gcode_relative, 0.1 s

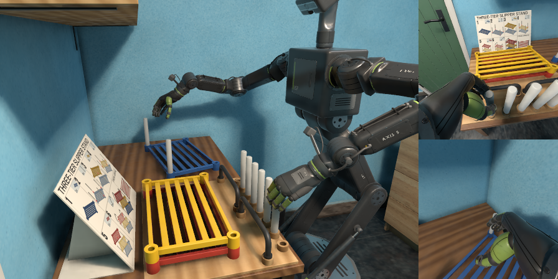R 639 -375 221, 39 29 -87, 60 -80 0, 76, tips 15 1 125, 21 92 125, 4 92 125, -13 93 121, -28 94 107. L 376 372 146, 9 -51 -86, -98 -18 1, 19, tips 15 -28 125, 21 -62 126, 4 -63 125, -13 -62 122, -27 -64 109. Base. Camera 737 1049 591, -22 -92 -34, -97 24 -2

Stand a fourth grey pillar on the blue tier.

T1 G91 G1 X-11.8 Y20.9 Z-1.2 A0.4 B-0.2 C3.7 S75.6
T2 G91 G1 X0.0 Y0.0 Z0.0 A0.0 B0.0 C0.0 S5.4
T2 M100 (thumb) 1.0 -10.6 -3.9
T2 M100 (index) 0.0 8.3 -2.9
T2 M100 (middle) 1.0 6.2 -1.9
T2 M100 (ring) 0.0 4.3 -0.1
T2 M100 (little) 0.0 3.7 0.0
